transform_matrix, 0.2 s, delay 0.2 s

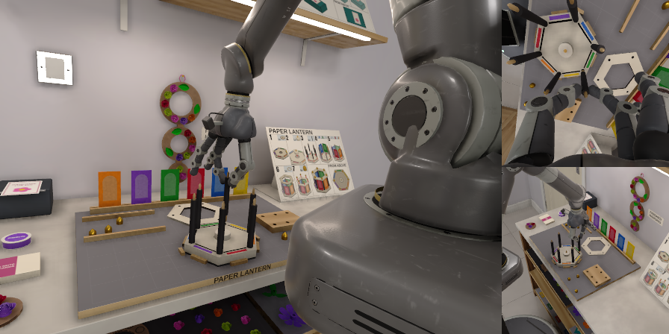R 504 -146 164, 5 0 -100, 100 -2 5, 9, tips 0 -18 175, 30 95 176, 0 14 177, -30 107 171. Base. Camera 38 386 351, 58 -78 -21, -78 -61 10
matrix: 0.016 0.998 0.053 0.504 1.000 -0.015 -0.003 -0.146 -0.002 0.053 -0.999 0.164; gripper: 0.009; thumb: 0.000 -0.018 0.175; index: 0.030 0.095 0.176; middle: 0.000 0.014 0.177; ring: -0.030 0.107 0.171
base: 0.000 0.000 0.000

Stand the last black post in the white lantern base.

matrix: 0.015 0.998 0.053 0.504 1.000 -0.015 -0.003 -0.146 -0.002 0.053 -0.999 0.159; gripper: 0.000; thumb: 0.000 -0.009 0.172; index: 0.030 0.094 0.176; middle: 0.000 0.002 0.172; ring: -0.030 0.106 0.171
